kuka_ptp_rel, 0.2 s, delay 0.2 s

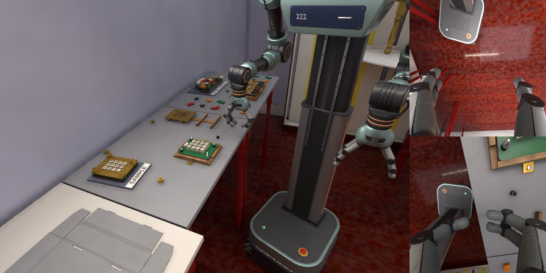R joints -33 2 124 2 -90 81, 236 -246 77, 0 0 -100, 17 -98 0, 27, tips 0 -23 130, 12 21 131, -12 21 131. L joints -28 5 128 4 -99 -75, 262 250 115, 0 0 -100, -21 98 0, 126, tips 0 75 145, 12 -74 147, -12 -74 147. Torso joints 924. Base. Camera 1011 319 621, -60 -60 -53, -68 73 -6

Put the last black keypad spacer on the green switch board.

R: PTP_REL {A1 2.78, A2 8.28, A3 -4.31, A4 7.37, A5 2.10, A6 3.40}
R: GRIP(36.6)
L: PTP_REL {A1 0.11, A2 -0.01, A3 -0.10, A4 0.00, A5 -0.05, A6 -0.01}
